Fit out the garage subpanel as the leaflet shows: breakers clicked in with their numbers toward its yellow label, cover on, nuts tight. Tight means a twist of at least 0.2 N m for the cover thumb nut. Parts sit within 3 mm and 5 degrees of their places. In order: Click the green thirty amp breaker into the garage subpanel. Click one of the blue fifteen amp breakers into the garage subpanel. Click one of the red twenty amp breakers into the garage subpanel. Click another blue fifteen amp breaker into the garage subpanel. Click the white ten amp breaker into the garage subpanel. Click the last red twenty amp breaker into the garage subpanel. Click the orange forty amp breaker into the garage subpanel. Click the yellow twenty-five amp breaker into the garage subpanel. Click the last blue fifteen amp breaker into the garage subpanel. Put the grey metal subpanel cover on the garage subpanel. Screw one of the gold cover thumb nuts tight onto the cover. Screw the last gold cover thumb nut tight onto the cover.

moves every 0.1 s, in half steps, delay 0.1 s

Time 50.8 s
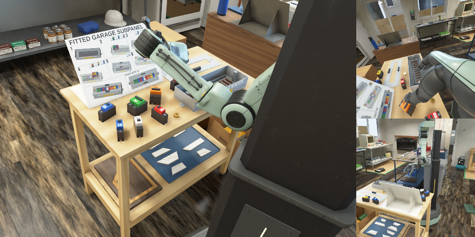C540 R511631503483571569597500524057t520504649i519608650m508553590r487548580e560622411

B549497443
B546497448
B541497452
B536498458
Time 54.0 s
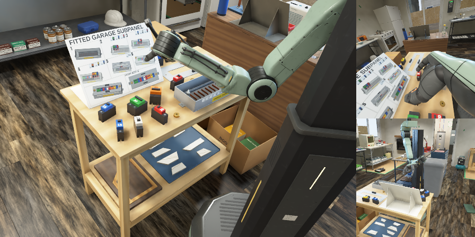C540 R494631500451571551573500569057t520504649i519608650m508553590r487548580e583622449

B509500536
R501498502 B507500529
B506500521
R501500502 B504500513
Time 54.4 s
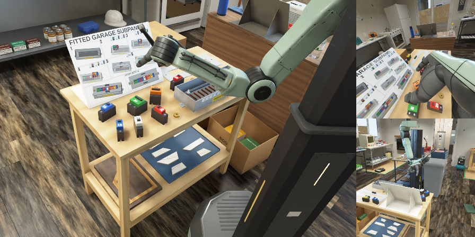C540 R487631490446571546565500576057t520504649i519608650m508553590r487548580e581622448

B502500506
hold
hold
R497484495 B500500500
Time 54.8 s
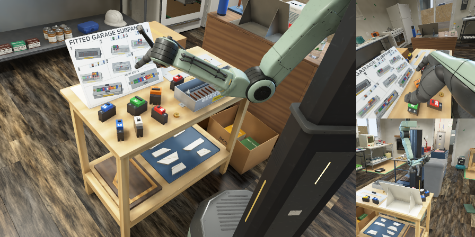C540 R486631488445571545564500577057t520504649i519608650m508553590r487548580e581622448

R492472491500498500500
R490488490500496500500
R493512490
R497516495
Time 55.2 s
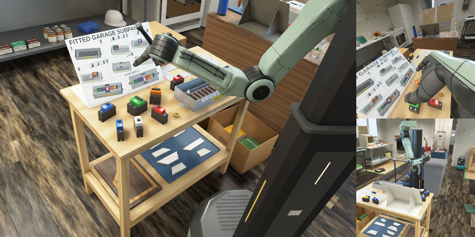C540 R484629486445571544562500578057t520504649i519608650m508553590r487548580e579621448

R499512498
hold
R500504500
hold
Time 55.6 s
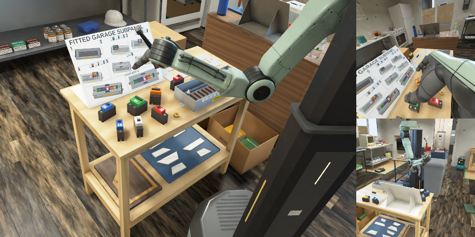C540 R484631485445571544562500578057t520504649i519608650m508553590r487548580e579621447

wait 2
R500502500
R500512500e503512501
R502524499e502528499
R502536499e502540499
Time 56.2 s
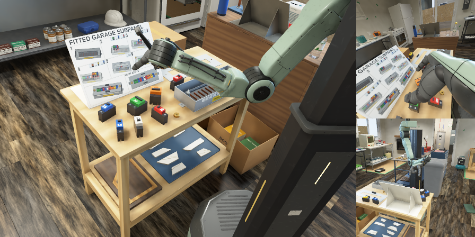C540 R484632485444571544562500578057t520504649i519608650m508553590r487548580e579622447

R500546500e503544501
R498552501e503544501
R500548500e503542501
R500542500e503542501
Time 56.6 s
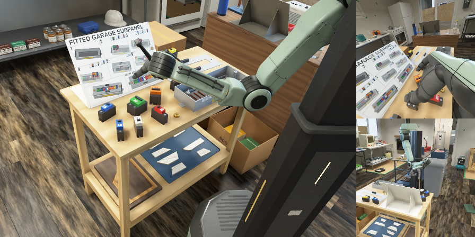C540 R484642485445571544562500578057t520504649i519608650m508553590r487548580e580632447

R500540500e501542502
R501540502e500542500
R500542500e503542501
R500540500e502542499
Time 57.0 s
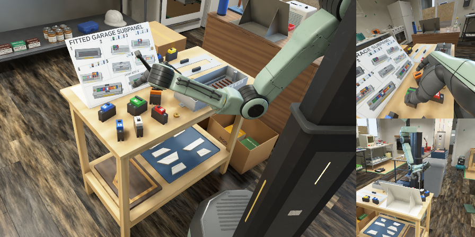C540 R484652486445571544562500578057t520504649i519608650m508553590r487548580e580641448

R500540500e500542500
R500538500e500542500
R500540500e502542499
R500540500e502542499
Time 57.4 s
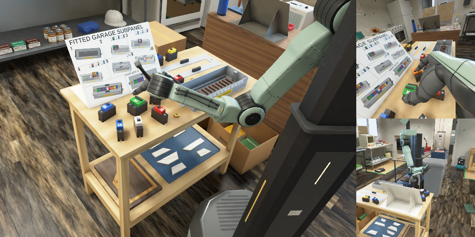C540 R484661485445571544562500578057t520504649i519608650m508553590r487548580e580650448

R500534500e500542500
R500522500e497532499
hold
hold
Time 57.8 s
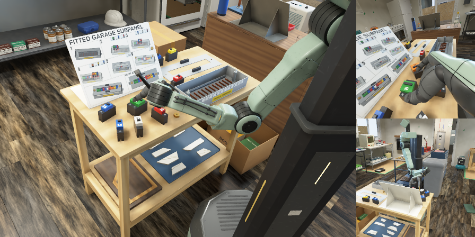C540 R484668486445571544562500578057t520504649i519608650m508553590r487548580e579659447

hold
hold
hold
R492518510t500503500i500496500
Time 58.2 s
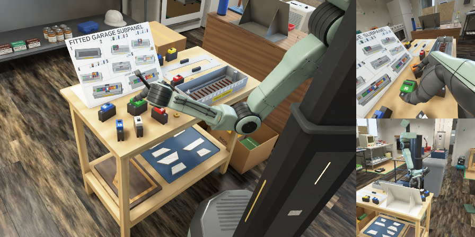C540 R484668486445571544562500578057t520504649i519608650m508553590r487548580e579659447

R485536520t500507500i500492500
R478546525t500510500i500489500
R475546524t500511500i500489500
R477540520t500510500i500490500
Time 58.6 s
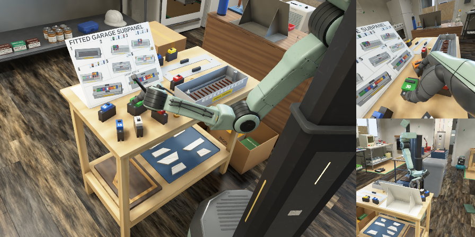C540 R479678491445571544562500578041t519514649i519597650m508553590r487548580e578658449

R482530512t500510500i500490500
R488520508t500509500i500489500
R495512506t500509500i501490500
Rt500508500i500499500
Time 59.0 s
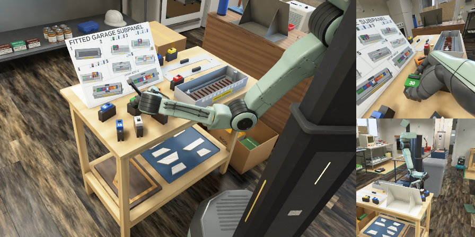C540 R477683493445571544562500578026t520524649i520586650m508553590r487548580e576657450

Rt500505499i501494499m500500499r500500499
Rt500513496i502485496m500499496r500500496
Rt501519495i503477494
R500498500m500500496r500500496
R503482501502498499500t501521495i503477494m500500496r500500497
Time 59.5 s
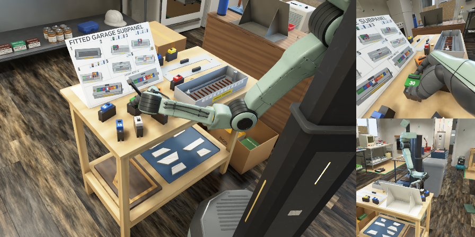C540 R476683493444571544562500578022t521527648i520584649m508552586r487548577e576657450

R507462503502494499500t501522495m500500496r500500497
R521444510500488500500m500500496r500501497
R536436517498480501500
R546440524500474500500m500500496r500501497
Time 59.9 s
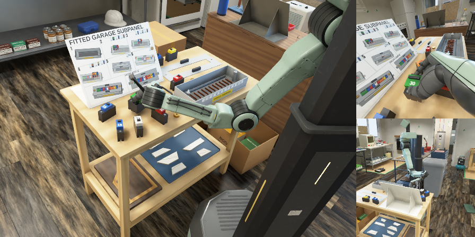C540 R478676494443571541558500581022t520527648i520583649m508552581r487549573e579659451

R554452529500470500500
R557460531501468502500m500501497r500501497
R563464535501464502500
R571470541501460502500
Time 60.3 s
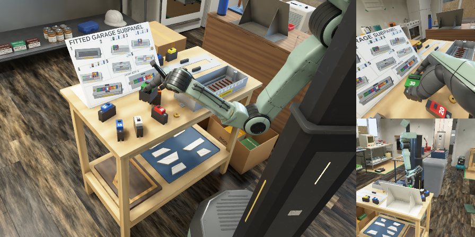C540 R491663500434571524535501594022t520527648i520583649m508553577r487550569e600667456

R574476544501458502500m500501499r500501499
R568484539501462502500
R559490533501466502500
R553492532502468499500
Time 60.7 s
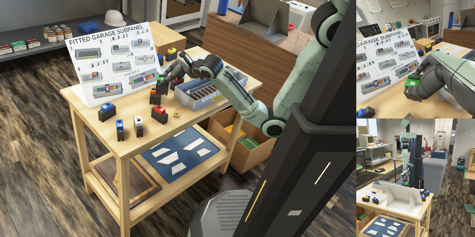C540 R505659507430571505507501600023t520527648i520583649m508554576r486551568e615669457

R550494531502470499500
R549498529501474502500
R548498528501474502500
R546498529500474500500
